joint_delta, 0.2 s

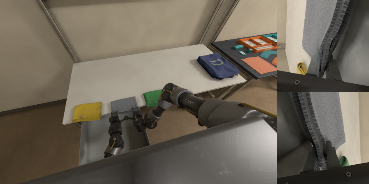R joints 55 4 -146 81 39 -80 18, 500 -78 836, 86 0 -51, 51 0 86, 15. L joints -6 -7 -31 82 32 -18 -92, 500 81 836, 86 0 -51, -51 0 -86, 12. Torso joints 918. Base. Head -14 54. Camera 121 -18 1604, 56 -14 -81, -25 -97 0

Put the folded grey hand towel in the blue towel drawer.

R513527541547477504480495 L498498499540511448474497 B500500500 E500500
